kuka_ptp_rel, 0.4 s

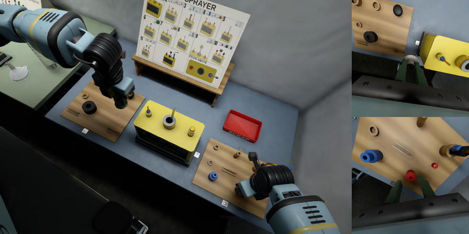R joints 113 71 -110 105 82 -67 -14, 441 -419 63, 0 0 -100, 76 -66 0, 45. L joints 126 32 -96 112 -82 86 -96, 442 105 233, -1 0 -100, 8 -100 0, 19. Torso joints 409. Base. Camera 222 -203 769, 43 19 -88, 49 -87 6

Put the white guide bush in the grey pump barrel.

L: PTP_REL {A1 3.19, A2 -12.88, A3 4.34, A4 -14.44, A5 4.91, A6 4.85, A7 -0.85}
L: GRIP(14.1)
